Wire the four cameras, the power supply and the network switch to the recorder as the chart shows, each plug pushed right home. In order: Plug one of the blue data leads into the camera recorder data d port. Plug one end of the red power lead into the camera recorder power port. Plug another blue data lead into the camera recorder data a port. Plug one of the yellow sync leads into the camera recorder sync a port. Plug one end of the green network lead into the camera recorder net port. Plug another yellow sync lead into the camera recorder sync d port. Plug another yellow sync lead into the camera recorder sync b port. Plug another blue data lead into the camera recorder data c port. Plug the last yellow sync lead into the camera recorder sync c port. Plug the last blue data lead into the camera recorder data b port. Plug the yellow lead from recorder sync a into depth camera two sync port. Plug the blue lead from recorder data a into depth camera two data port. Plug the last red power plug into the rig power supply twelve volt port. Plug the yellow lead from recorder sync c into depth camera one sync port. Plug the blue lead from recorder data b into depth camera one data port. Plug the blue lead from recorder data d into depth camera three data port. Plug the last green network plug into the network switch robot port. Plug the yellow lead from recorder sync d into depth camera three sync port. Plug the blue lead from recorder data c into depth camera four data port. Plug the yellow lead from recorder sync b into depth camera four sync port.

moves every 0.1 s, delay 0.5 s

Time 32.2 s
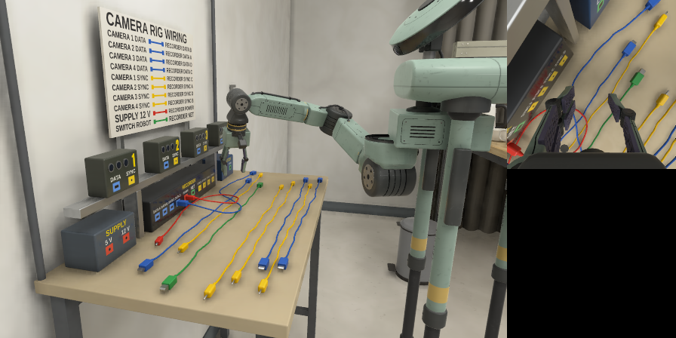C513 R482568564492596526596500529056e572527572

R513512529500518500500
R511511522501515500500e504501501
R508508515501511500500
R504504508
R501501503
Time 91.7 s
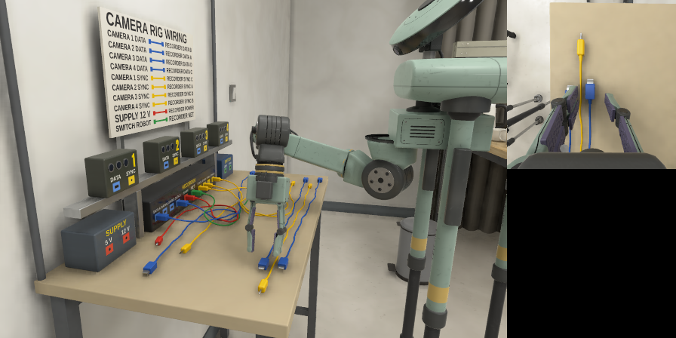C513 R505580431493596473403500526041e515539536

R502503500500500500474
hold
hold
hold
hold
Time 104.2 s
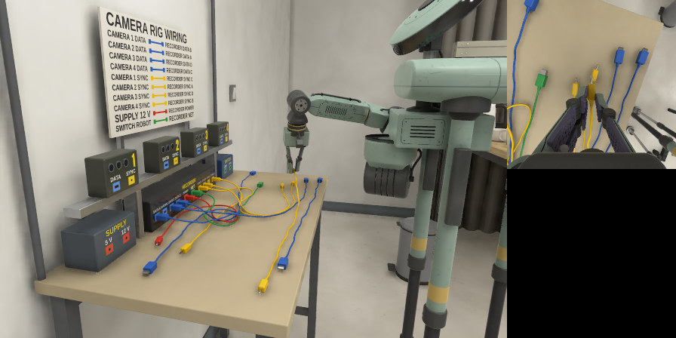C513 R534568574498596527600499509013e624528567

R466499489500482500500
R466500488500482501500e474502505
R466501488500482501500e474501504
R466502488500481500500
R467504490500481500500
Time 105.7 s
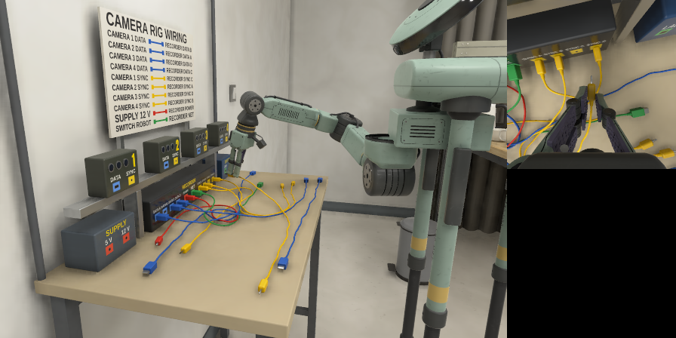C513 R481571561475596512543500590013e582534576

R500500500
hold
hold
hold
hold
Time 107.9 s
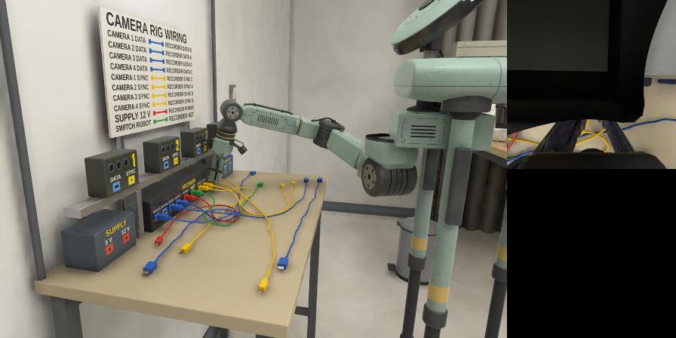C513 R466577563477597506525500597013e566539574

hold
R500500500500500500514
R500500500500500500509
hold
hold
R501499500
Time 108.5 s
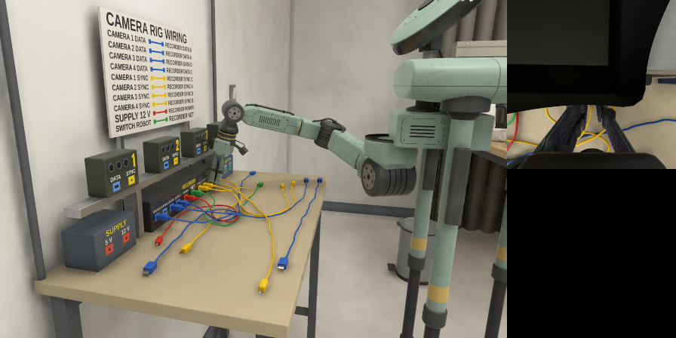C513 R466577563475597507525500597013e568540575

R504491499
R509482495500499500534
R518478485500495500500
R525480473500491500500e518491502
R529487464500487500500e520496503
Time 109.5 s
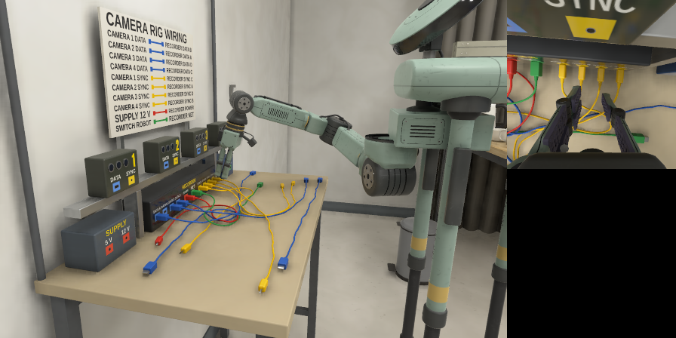C513 R474568555473596505516500599039e573537575

R514501446499482499500e485501498
R513502446500483500500e481501497
R512501446500483500500e477498495
R512501446499482499500e475497494
R512501447499483499500e473497493
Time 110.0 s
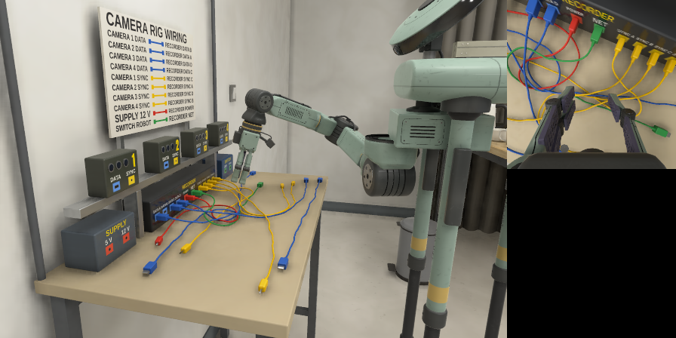C513 R488567530473596496484500599056e578537576

R512501446499483500500e469497490
R512501446499483500500e467495487
R512501447499483500500e466494485
R512501447499483500500e464494482
R512501446499482500500e462493478
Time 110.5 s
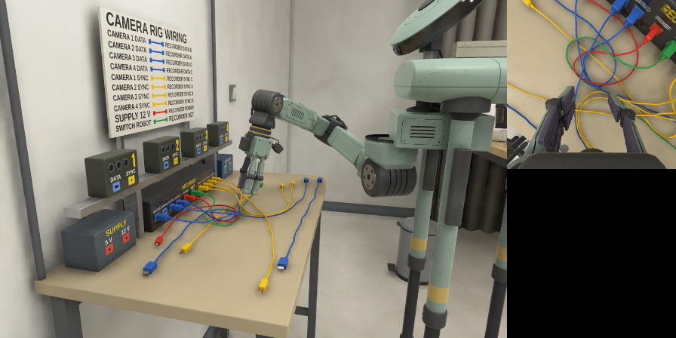C513 R495567502476596488454499589056e568536574

R512502447499482500500e461494474
R513502447499483500500e462493472
R514503449500483500500e463493469
R516505448499482500500e464494465
R518509451499483500500
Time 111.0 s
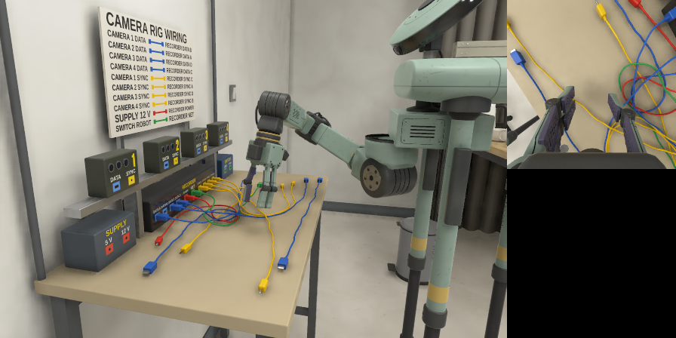C513 R501568473481596481429500571056e550533566

R520512455499484500500
R518512465499487500500
R514509476499491500500
R507505488499495500500
R502502496
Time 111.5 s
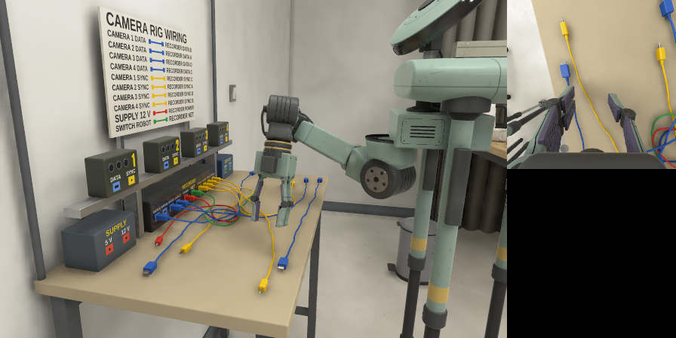C513 R509570445488596476410500544056e530528550

hold
hold
hold
R501506500500500500471
R502513499
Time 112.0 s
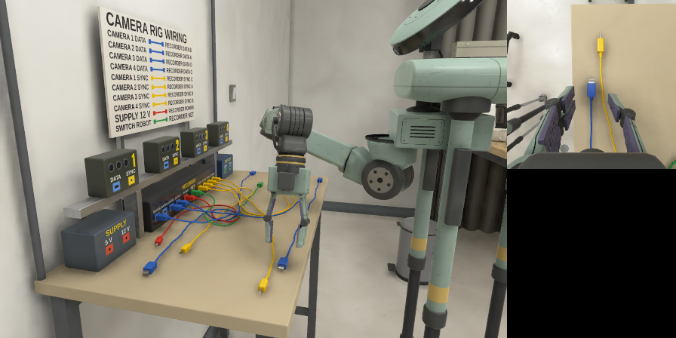C513 R516575431492596474404500527056e519529537

R502517499e499503500
R501517500
R500515500
R500513500
R500507500
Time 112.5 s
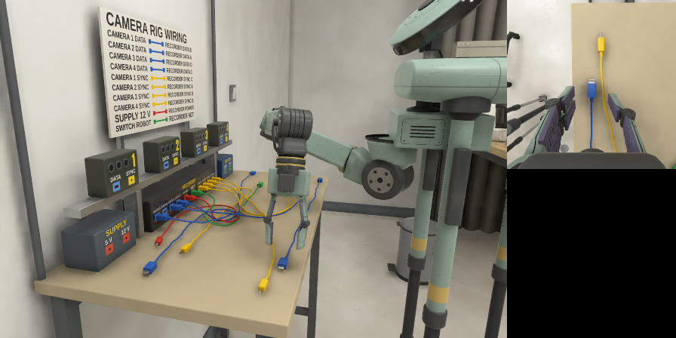C513 R516576431492596473404500527054e519529537

R500502500500500500496
R499500500
R498500501500500500473
R498500501
hold
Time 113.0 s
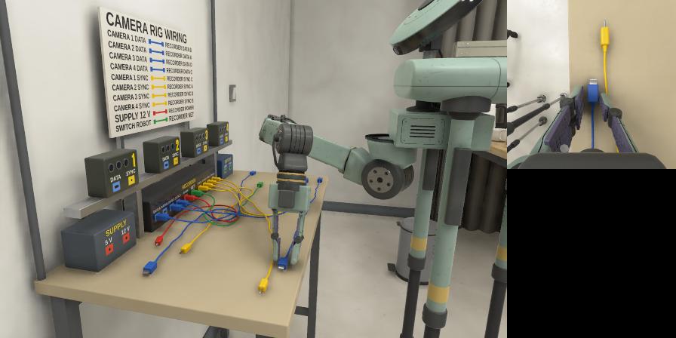C513 R517584431493596473404500527027e518532538

hold
hold
hold
hold
hold
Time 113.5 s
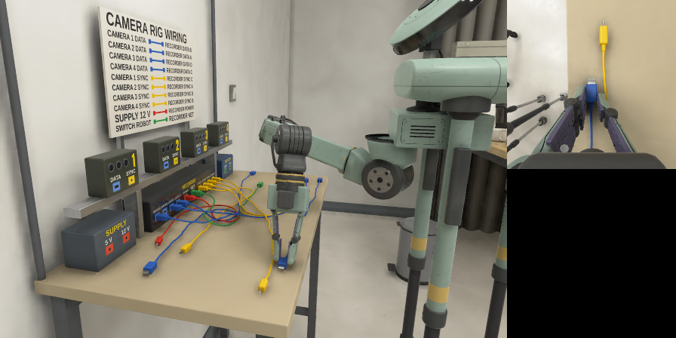C513 R516584431493596473404500527018e518533538

R500490500500501500500
R498481502500503500500
R488476507500509500500
R478477511500515500500e511484506
R472477514500518500500e513482507
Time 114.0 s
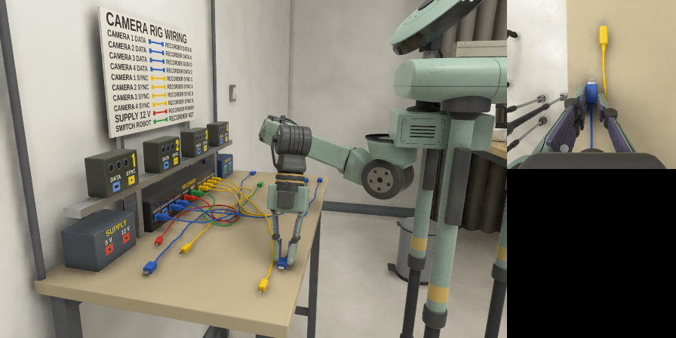C513 R516584431493596473404500527017e518533538

R471478515501518500500
R472481516500518500500
R473484518500518500500e506497506
R473487520500518501500e502506506
R473489523501519501500
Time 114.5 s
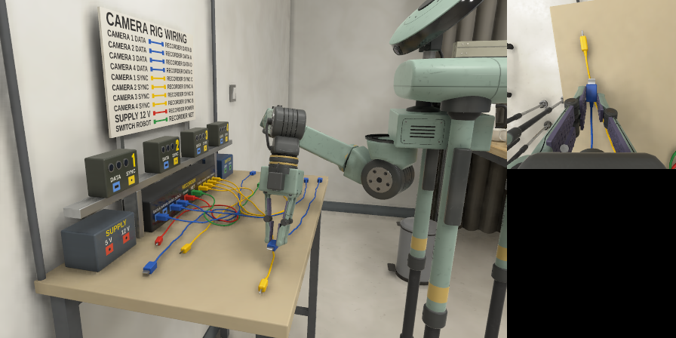C513 R510574435488596475410500543017e521528539

R474493525501519500500
R475495526500518500500
R475498528500518500500
R475499530500518501500
R476500529500518501500e512495509
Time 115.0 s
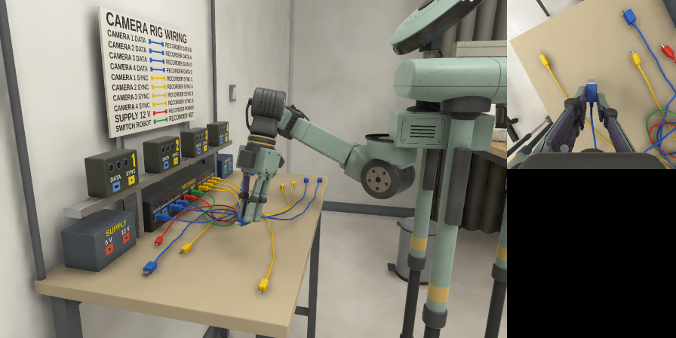C513 R495565444481596480429500570017e525525543

R475500530500519500500e511493507
R475501529501518500500
R476504528501518500500
R476507525500518501500e497512503
R475510523500518501500e493516501
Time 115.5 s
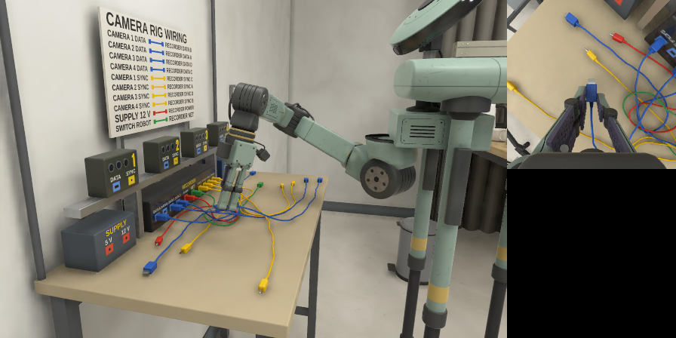C513 R481563459475596487456500590017e530524548

R474514520500518500500
R475517518501517500500
R476519515501516501500
R476520513500516501500
R481517510500513500500
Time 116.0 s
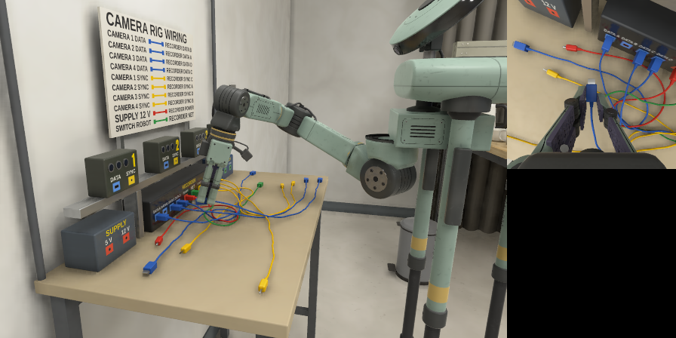C513 R468565474473596496489501599017e533524551

R486513508500509500500
R493507504500505501500
hold
hold
hold
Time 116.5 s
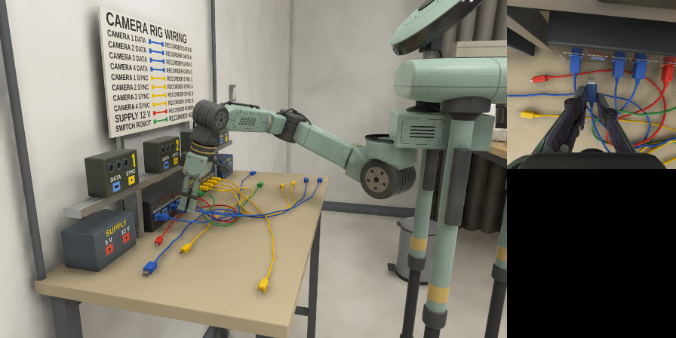C513 R455575483473596505520500598017e528529549

hold
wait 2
R496499501500500499500
R491499502500500498500e496498495
R489500503e496498495
R490500503
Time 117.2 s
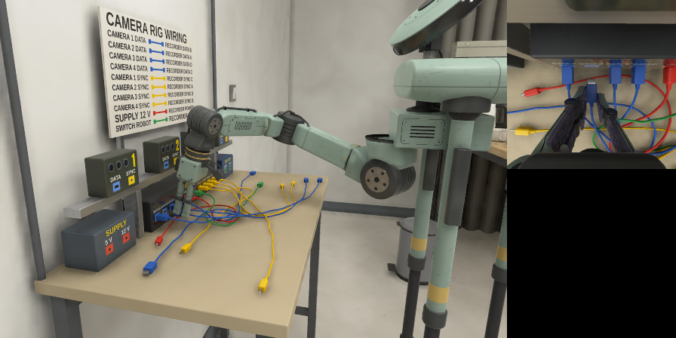C513 R452577484473596507526500597017e527530548

R491500503
R493500502
R493500502
R493500502
R492500502
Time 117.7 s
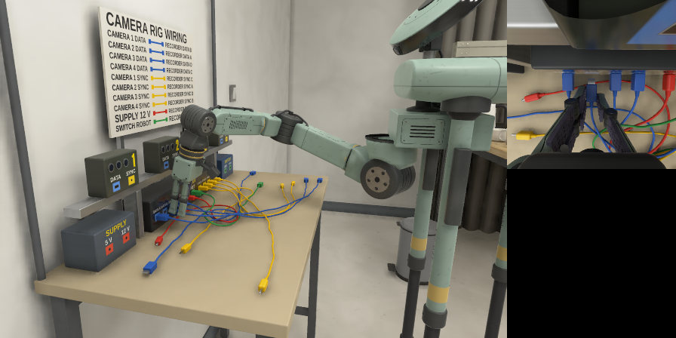C513 R449577485475597507526500597017e525530546

R491500503
R492500502
hold
hold
R498500501
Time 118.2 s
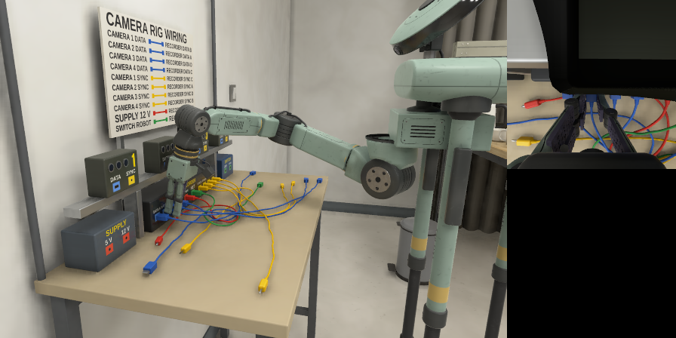C513 R446577486476597507526499597017e524531545

R501500500
hold
R501500500
hold
hold
R501500500499500500515
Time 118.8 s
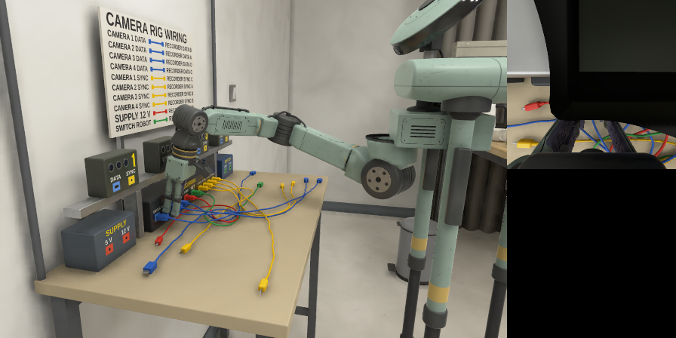C513 R445577486476597507526499597017e523531544

R501500500499500500509
hold
hold
R502495499
R505486498
R509480495501496500530e504488499
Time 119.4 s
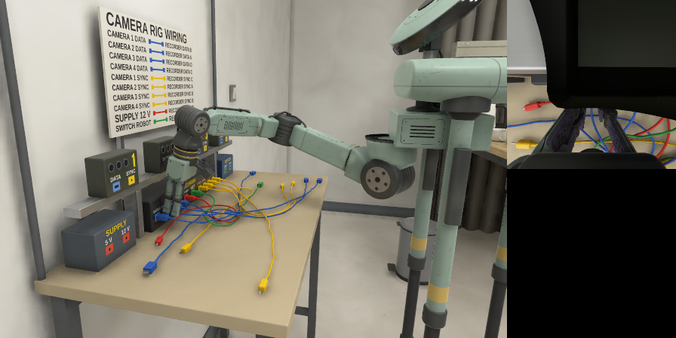C513 R445577486475596507526500597018e524531545

R513480491501490500500e506488501
R514485488500485500500e505494503
R512491486500483500500
R510496486500482499500
R510498486500482500500
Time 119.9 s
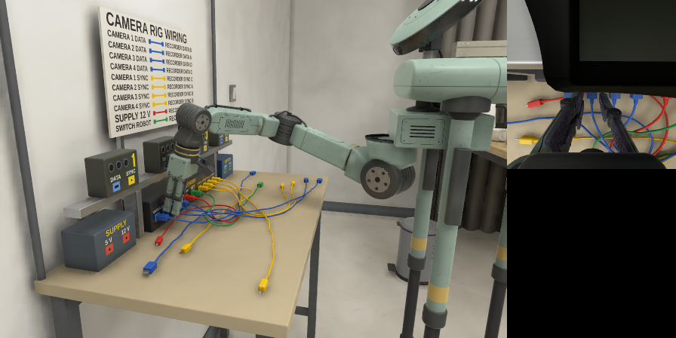C513 R446575486475597506526501597026e524530545

R509498486499483500500
R508499485499482500500
R506500485500482500500e498504499
R506500485500482500500e497503498
R506500484500482500500e496506498
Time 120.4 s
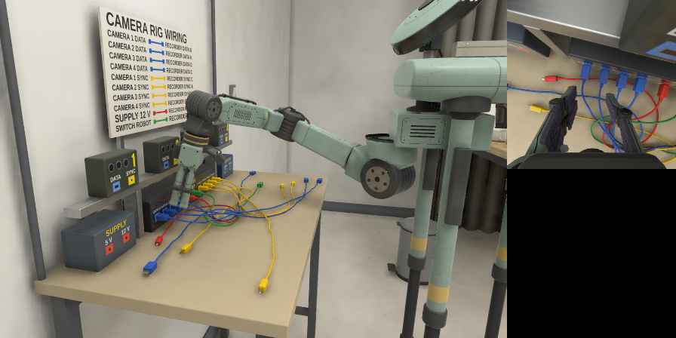C513 R452568479474596500500500600053e526528546

R504500484500482500500e494506496
R503502483500482500500e494505495
R503501483499482500500
R503502484499483500500
R502503484500482500500
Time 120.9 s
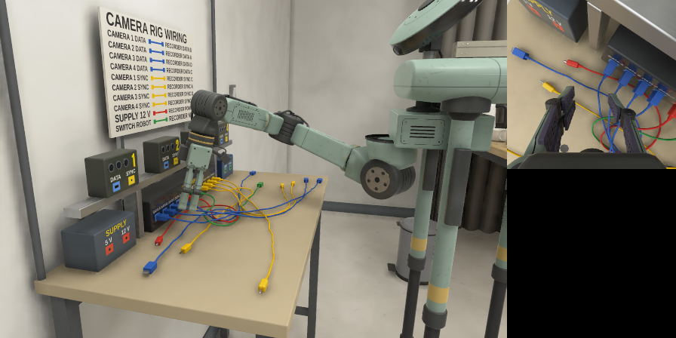C513 R457567472475596491467500594056e525531547

R502504484500482500500
R502504484500482500500
R503505485500483500500
R503507485500482501500e493507493
R503508486500482501500e494507494
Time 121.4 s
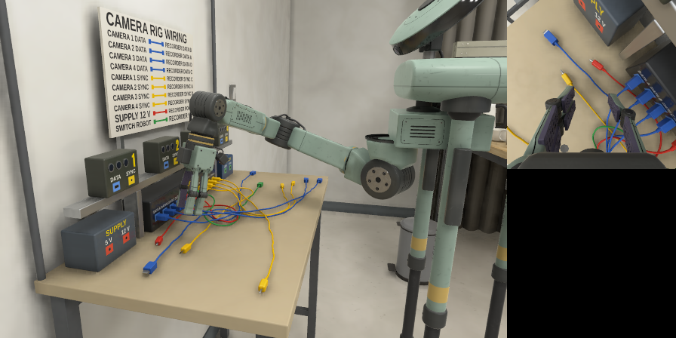C513 R459568463479596483438501578056e522534544

R503509487499483500500e494509494
R502509488499485500500
R501507492500489500500
R501504495500493500500
hold
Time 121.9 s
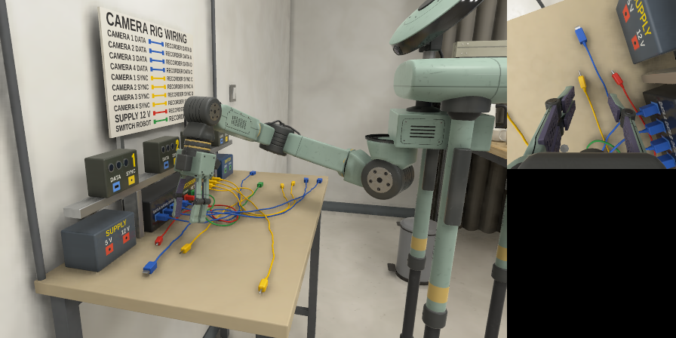C513 R460570454485596477415500553056e517539540

hold
hold
hold
hold
R500507500500499500472
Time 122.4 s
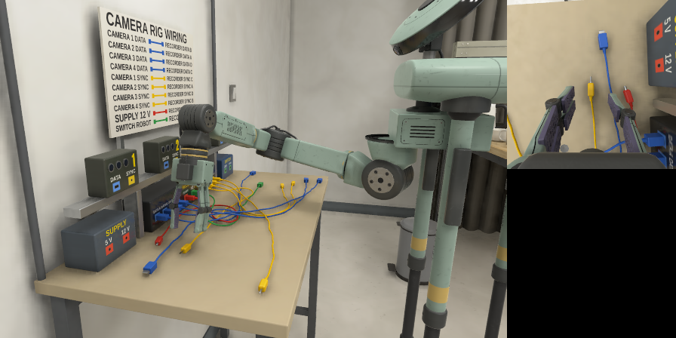C513 R461574449491596474405500532056e515543537

R500514500
R500517500
R501517500
R501515500
R500513500e501503502
R500508500
hold
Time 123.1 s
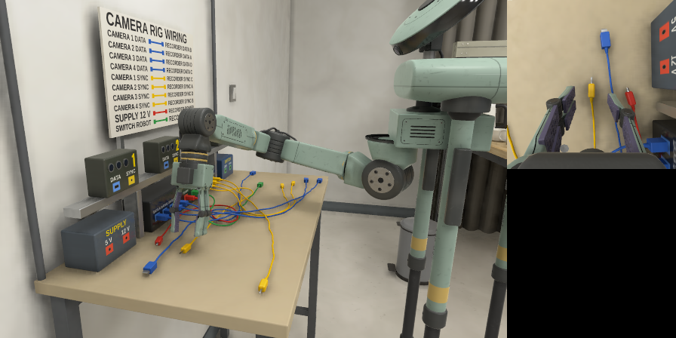C513 R461577449492596474405500530052e515544537

hold
R500500500500500500472
hold
hold
hold
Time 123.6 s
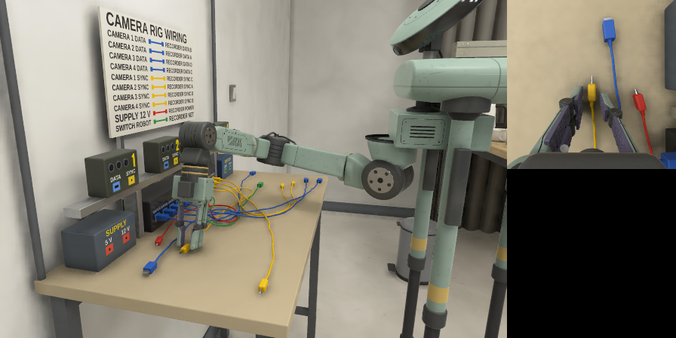C513 R461584449492596474405500530028e515548538

hold
hold
hold
hold
hold
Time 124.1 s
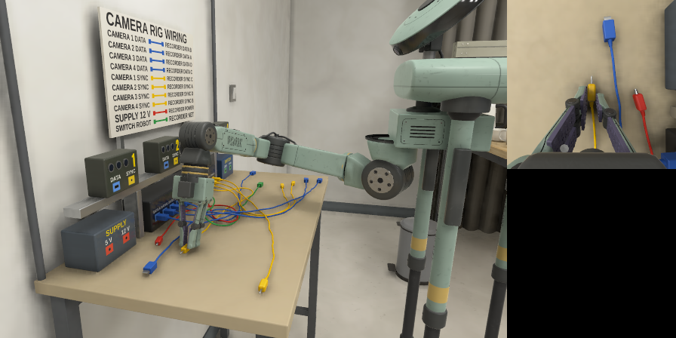C513 R461584449492596474405500530014e515548538

hold
R501489500500501500500
R502478501500503500500
R501469505500510500500
R500465509500516500500
R500464512500519500500e508474504
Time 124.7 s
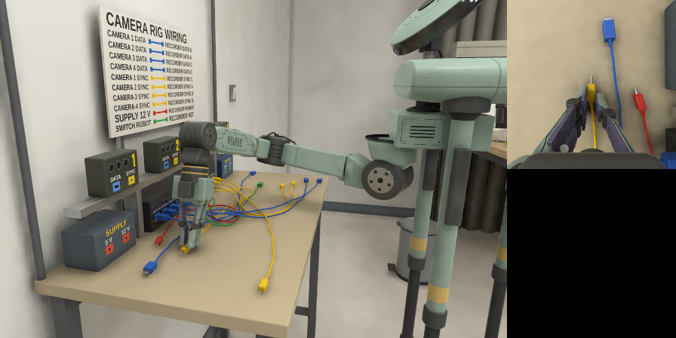C513 R461584449492596474405500530013e515548538

R500467514501519500500e509474504
R501470516501519500500e510477505
R502473519500519500500e512479507
R502475523500519500500e515481510
R503478526500519500500e515485511
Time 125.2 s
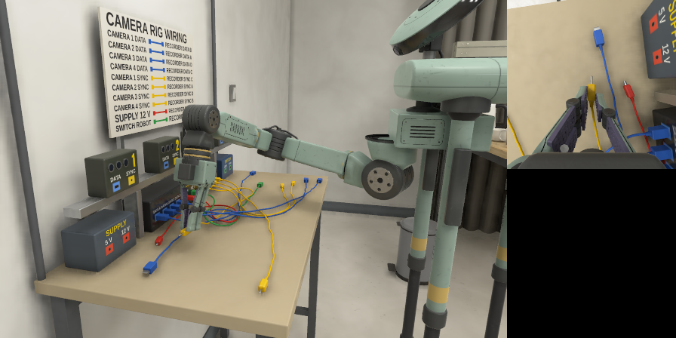C513 R462572451488596475410500543013e516541539

R504480529500519499500e517486513
R505483530500519499500e518486513
R505484531500519500500e519487513
R505483532500519500500e520487513
R505484532500519500500e519487511
